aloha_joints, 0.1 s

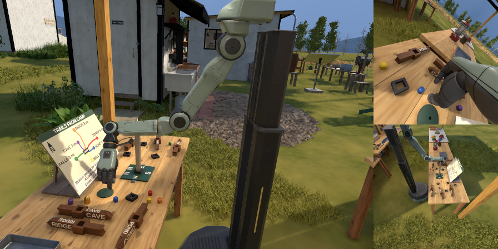R joints 3 25 60 39 -87 -93, 608 108 93, -1 4 -100, 3 100 4, 20, tips 19 29 149, 20 83 150, 8 52 90, -13 48 80. Torso joints 760. Base. Camera 326 1083 740, -6 -94 -33, -100 5 5
[0.046, 0.445, 1.041, 0.687, -1.521, -1.629, 0.17, 0.019, 0.029, 0.149, 0.020, 0.083, 0.150, 0.008, 0.052, 0.090, -0.013, 0.048, 0.080, 0.760, 0.000, 0.000, 0.000]

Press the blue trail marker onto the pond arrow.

[0.045, 0.452, 1.014, 0.683, -1.544, -1.698, 0.17, 0.020, 0.029, 0.149, 0.020, 0.083, 0.150, 0.008, 0.052, 0.090, -0.013, 0.049, 0.079, 0.760, 0.000, 0.000, 0.000]
